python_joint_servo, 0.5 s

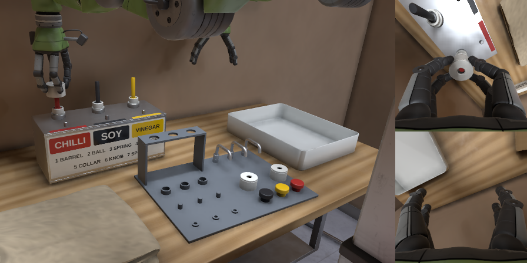R joints 3 70 13 8 144 111 73, 719 -232 257, 0 0 -100, 39 92 0, 126, tips 18 -74 147, 18 74 147, -18 74 147, -18 -74 147. L joints 11 50 38 7 38 -115 -9, 677 317 234, 0 0 -100, -81 58 0, 25, tips 19 20 146, 18 -21 146, -18 -21 146, -18 22 145. Torso joints 817. Base. Camera -247 537 501, 74 -55 -39, -57 -82 6
right.servo_j([0.057, 1.219, 0.230, 0.145, 2.514, 1.941, 1.280])
right.gripper.move(0.126)
right.move_thumb(0.018, -0.074, 0.147)
right.move_index(0.018, 0.074, 0.147)
right.move_middle(-0.018, 0.074, 0.147)
right.move_ring(-0.018, -0.074, 0.147)
left.servo_j([0.200, 0.865, 0.660, 0.117, 0.671, -2.011, -0.157])
left.gripper.move(0.025)
left.move_thumb(0.019, 0.020, 0.146)
left.move_index(0.018, -0.021, 0.146)
left.move_middle(-0.018, -0.021, 0.146)
left.move_ring(-0.018, 0.022, 0.145)
torso.move(0.817)
base.move(0.000, 0.000, 0.000)

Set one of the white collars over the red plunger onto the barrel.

left.servo_j([0.200, 0.859, 0.554, 0.161, 0.618, -1.908, -0.210])
left.gripper.move(0.010)
left.move_thumb(0.018, 0.000, 0.138)
left.move_index(0.019, 0.008, 0.133)
left.move_middle(-0.017, 0.008, 0.133)
left.move_ring(-0.017, -0.007, 0.132)
